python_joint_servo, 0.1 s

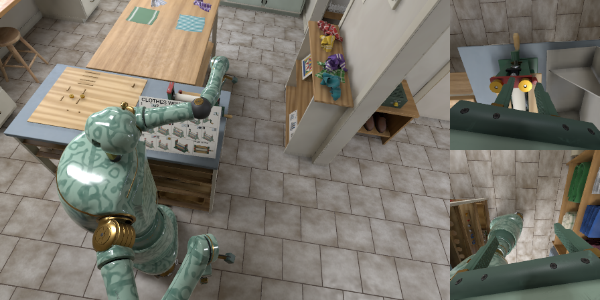R joints 123 76 -92 128 158 -132 102, 341 -331 273, 0 0 -100, 0 -100 0, 110. L joints 105 -3 91 76 -62 -112 -67, 484 521 206, -1 0 -100, -51 -86 1, 40. Torso joints 336. Base. Camera 320 -474 1219, 14 53 -84, 99 -12 9
right.servo_j([2.144, 1.333, -1.599, 2.234, 2.751, -2.304, 1.785])
right.gripper.move(0.110)
left.servo_j([1.841, -0.050, 1.585, 1.321, -1.078, -1.963, -1.164])
left.gripper.move(0.040)
torso.move(0.336)
base.move(0.000, 0.000, 0.000)

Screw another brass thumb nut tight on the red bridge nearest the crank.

left.servo_j([1.869, -0.051, 1.622, 1.326, -1.130, -1.926, -0.719])
